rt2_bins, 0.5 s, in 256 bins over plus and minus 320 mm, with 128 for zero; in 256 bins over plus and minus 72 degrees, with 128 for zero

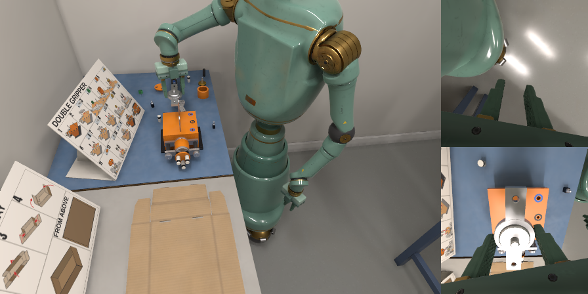R 403 -167 1020, 3 10 -99, -96 28 0, 56. L 74 283 483, 0 0 -100, 2 100 0, 30. Base. Camera 823 641 1638, -45 -54 -71, -79 61 3

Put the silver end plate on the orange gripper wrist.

0 129 138 119 128 128 130 147 128 128 128 128 128 128 187 128 128 128
